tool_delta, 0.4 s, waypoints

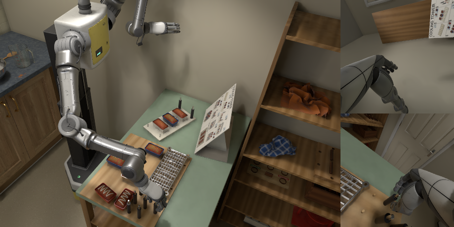R 8 1148 690, 0 100 0, 90 0 -44, 32, tips 15 27 134, 25 75 136, 7 75 135, -12 75 131. L 42 730 1573, 53 37 76, -84 35 42, 104, tips 9 10 133, 25 -112 135, 6 -113 135, -11 -113 131. Camera 1245, 4 66 75, 100 -7 0

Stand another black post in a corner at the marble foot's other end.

R501500530500500500499t500501500i500500500m500500499r500500500 L500500500
